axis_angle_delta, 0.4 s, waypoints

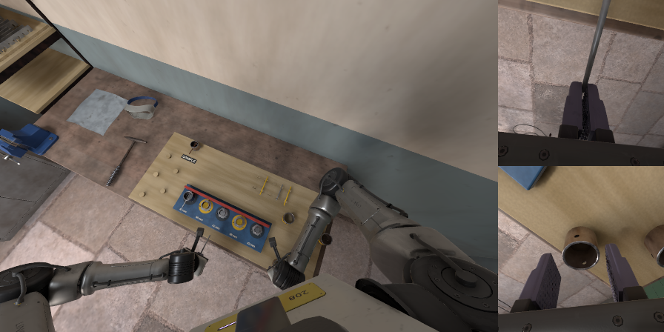R 56 -87 68, 0 0 -100, 18 -98 0, 52. L 188 202 73, 0 0 -100, -69 -72 0, 4. Base. Head -19 69. Camera 213 -18 830, 34 -12 -93, -33 -95 0

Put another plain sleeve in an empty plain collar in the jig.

right position: 0.1 0.0 0.0
left position: -0.1 0.1 -1.1; rotation: 0.89 -0.32 -0.32 0.1; gripper: 0.0
base: 0.0 0.0 0.0
